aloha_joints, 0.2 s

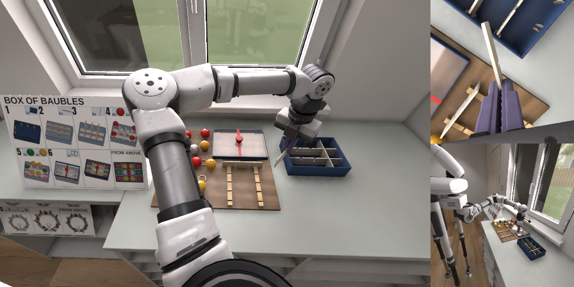R joints -45 110 90 106 71 85 -35, 711 -82 124, 0 0 -100, -43 -90 0, 2. Torso joints 547. Base. Head 16 45. Camera 248 22 561, 68 20 -71, 28 -96 0
[-0.779, 1.918, 1.571, 1.849, 1.236, 1.483, -0.605, 0.02, 0.547, 0.000, 0.000, 0.000, 0.280, 0.785]

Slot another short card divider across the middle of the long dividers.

[-0.713, 1.921, 1.595, 1.789, 1.239, 1.469, -0.767, 0.04, 0.547, 0.000, 0.000, 0.000, 0.279, 0.785]
